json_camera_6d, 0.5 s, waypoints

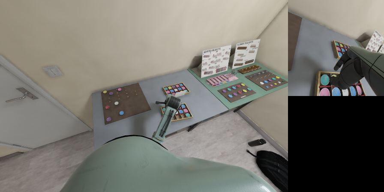R 198 80 834, 1 60 80, 30 -77 57, 12, tips 19 34 149, 20 78 150, 8 53 90, -13 48 79. Base. Head -20 52. Camera 1635, 0 -62 -79
{"arm": {"position": [0.198, 0.080, 0.834], "rotation": [-0.955, -0.228, 0.188, 0.295, -0.765, 0.572], "gripper": 0.012, "thumb": [0.019, 0.034, 0.149], "index": [0.020, 0.078, 0.150], "middle": [0.008, 0.053, 0.090], "ring": [-0.013, 0.048, 0.079]}, "base": [0.000, 0.000, 0.000], "head": [-0.350, 0.906]}

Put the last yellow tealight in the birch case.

{"arm": {"position": [0.012, 0.031, 0.873], "rotation": [-0.990, -0.108, 0.086, 0.139, -0.793, 0.593], "gripper": 0.012, "thumb": [0.019, 0.034, 0.149], "index": [0.020, 0.078, 0.150], "middle": [0.008, 0.053, 0.090], "ring": [-0.013, 0.048, 0.080]}, "base": [0.000, 0.000, 0.000], "head": [-0.348, 0.907]}
